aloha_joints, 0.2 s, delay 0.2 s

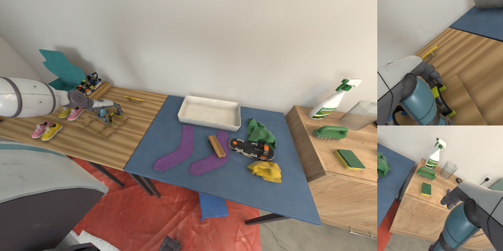R joints 24 143 -43 122 17 9 109, 491 -591 330, 0 0 -100, 100 0 0, 119, tips 21 -14 152, 30 130 154, 6 130 155. L joints 75 99 -90 89 119 -17 -27, 482 791 45, 1 0 -100, -100 -7 -1, 88, tips 22 -4 153, 33 -112 155, 9 -112 154. Torso joints 479. Base. Head 29 49. Camera 185 37 659, 58 32 -75, 48 -88 0
[1.308, 1.733, -1.571, 1.550, 2.070, -0.292, -0.471, 0.74, 0.022, -0.004, 0.153, 0.033, -0.112, 0.155, 0.009, -0.112, 0.154, 0.417, 2.490, -0.749, 2.125, 0.295, 0.150, 1.900, 1.00, 0.021, -0.014, 0.152, 0.030, 0.130, 0.154, 0.006, 0.130, 0.155, 0.479, 0.000, 0.000, 0.000, 0.498, 0.850]

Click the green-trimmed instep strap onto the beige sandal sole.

[1.308, 1.733, -1.571, 1.550, 2.070, -0.292, -0.471, 0.54, 0.022, -0.017, 0.153, 0.033, -0.100, 0.155, 0.009, -0.100, 0.154, 0.417, 2.490, -0.749, 2.125, 0.295, 0.150, 1.900, 1.00, 0.021, -0.014, 0.152, 0.030, 0.130, 0.154, 0.006, 0.130, 0.155, 0.479, 0.000, 0.000, 0.000, 0.501, 0.849]
